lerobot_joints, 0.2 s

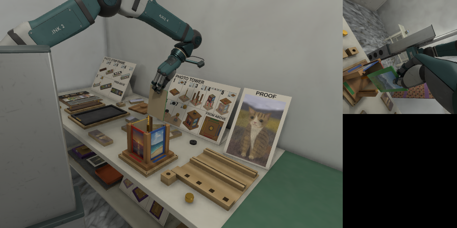R joints 86 50 64 112 151, 94 -479 295, 28 23 -93, -45 89 9, 0, tips 16 40 125, 22 54 125, 5 53 126. Torso joints 775. Base. Camera -629 -107 535, 79 -47 -39, -50 -87 5
{"j1.pos": 86.2, "j2.pos": 49.9, "j3.pos": 64.2, "j4.pos": 112.2, "j5.pos": 151.0, "grip.pos": 0, "thumb_x.pos": 16.0, "thumb_y.pos": 40.4, "thumb_z.pos": 124.6, "index_x.pos": 21.9, "index_y.pos": 54.5, "index_z.pos": 125.2, "middle_x.pos": 4.7, "middle_y.pos": 53.4, "middle_z.pos": 125.5, "t1.pos": 775.3, "forward.pos": 0.0, "left.pos": 0.0, "turn_left.pos": 0.0}

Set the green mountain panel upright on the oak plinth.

{"j1.pos": 86.6, "j2.pos": 51.0, "j3.pos": 63.2, "j4.pos": 111.6, "j5.pos": 150.8, "grip.pos": 0, "thumb_x.pos": 16.6, "thumb_y.pos": 56.4, "thumb_z.pos": 118.6, "index_x.pos": 20.2, "index_y.pos": 45.3, "index_z.pos": 121.5, "middle_x.pos": 4.8, "middle_y.pos": 46.5, "middle_z.pos": 121.9, "t1.pos": 775.3, "forward.pos": 0.1, "left.pos": 0.0, "turn_left.pos": 0.0}
